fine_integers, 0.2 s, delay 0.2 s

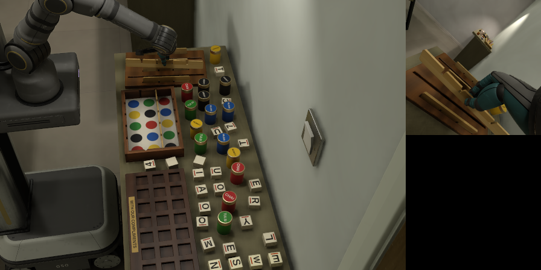R 466 43 87, 2 6 -100, 19 98 7, 0, tips 13 33 105, 17 45 106, 4 46 105. Base. Camera 338 -1231 1139, 14 66 -74, 98 -18 3
46643,4297,8699,3026,31106,1040,16,1277,3250,10462,1722,4494,10588,387,4558,10550,0,0,0

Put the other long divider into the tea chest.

44639,-118,10799,7891,30188,1003,0,1378,4002,10237,1686,3926,10390,397,4304,10444,21,24,2
